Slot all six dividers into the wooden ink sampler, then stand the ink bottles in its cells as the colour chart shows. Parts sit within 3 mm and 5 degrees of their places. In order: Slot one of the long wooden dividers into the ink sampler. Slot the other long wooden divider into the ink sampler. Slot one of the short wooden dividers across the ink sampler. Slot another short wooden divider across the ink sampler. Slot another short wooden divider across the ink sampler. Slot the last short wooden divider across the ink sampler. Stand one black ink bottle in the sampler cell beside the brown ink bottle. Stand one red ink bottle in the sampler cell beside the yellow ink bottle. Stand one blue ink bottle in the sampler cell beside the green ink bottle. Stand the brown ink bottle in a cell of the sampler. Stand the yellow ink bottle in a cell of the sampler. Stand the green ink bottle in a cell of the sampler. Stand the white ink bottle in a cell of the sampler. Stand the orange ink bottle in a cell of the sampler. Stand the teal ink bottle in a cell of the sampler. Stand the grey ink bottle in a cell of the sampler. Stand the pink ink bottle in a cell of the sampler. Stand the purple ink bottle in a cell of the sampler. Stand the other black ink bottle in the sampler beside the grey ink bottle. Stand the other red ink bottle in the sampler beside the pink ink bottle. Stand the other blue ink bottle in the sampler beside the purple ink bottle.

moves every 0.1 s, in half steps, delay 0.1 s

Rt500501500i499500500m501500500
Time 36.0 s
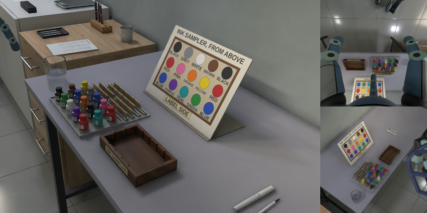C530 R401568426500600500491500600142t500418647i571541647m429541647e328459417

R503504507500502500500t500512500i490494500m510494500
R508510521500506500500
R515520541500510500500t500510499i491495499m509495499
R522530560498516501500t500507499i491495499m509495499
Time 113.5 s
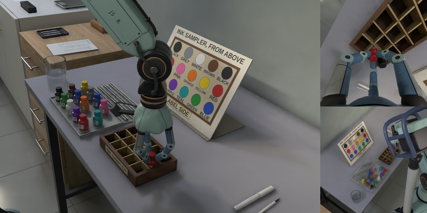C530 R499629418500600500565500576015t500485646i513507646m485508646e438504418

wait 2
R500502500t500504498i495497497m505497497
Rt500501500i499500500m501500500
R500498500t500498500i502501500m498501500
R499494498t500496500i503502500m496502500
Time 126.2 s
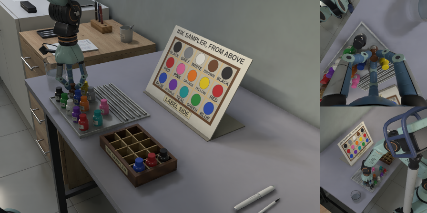C530 R429628509500600500565500576014t500487646i513507646m485508646e408491470

R506436493
R520434478
R538446458
R557468440
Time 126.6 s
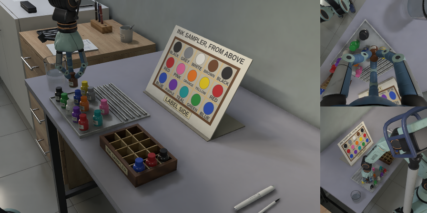C530 R431616507500600500565500576014t500487646i513507646m485508646e404483464

R568490426
R574500419
R574500419i483492491
R574498419499500498500
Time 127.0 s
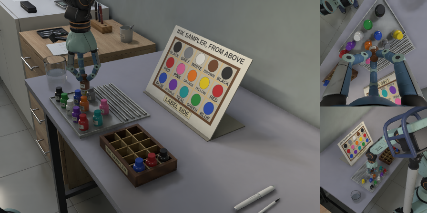C530 R445612491499600500565500576014t500487646i513507646m485508646e409481454

R574500419
R574500419
R574500419
R576500416
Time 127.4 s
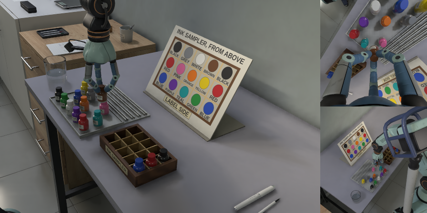C530 R461612474499600501565500576014t500487646i513507646m485508646e415482445

R573500420
R574500419
R573500420
R574500419
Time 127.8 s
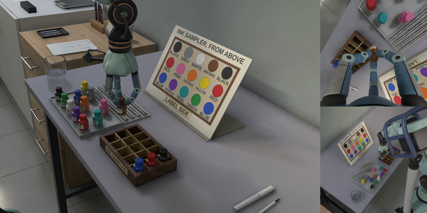C530 R478612455499600501565500576014t500487646i513507646m485508646e423486436

R574500419
R570502423
R563504430
R547506448i483493490
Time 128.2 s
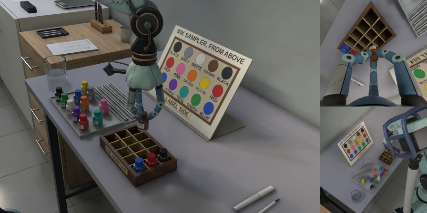C530 R494612438499600501565500576014t500487646i513507646m485508646e430493428

R527508471
R512508487
R504504494
hold
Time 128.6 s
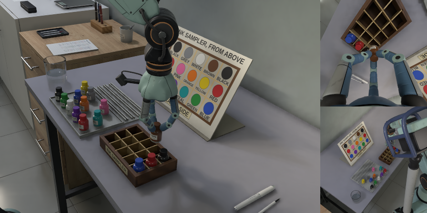C530 R501614430499600500565500576014t500487646i513508646m485508646e434498424

R500500500
hold
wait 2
R498518501500502500500
R496536500
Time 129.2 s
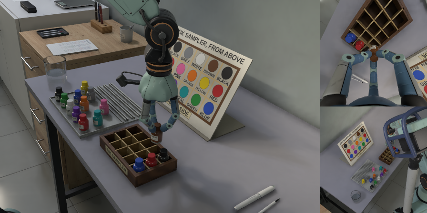C530 R502614430500600500565500576014t500487646i513508646m485508646e434498424

R496546500
R500546500
R500542500
R500534500
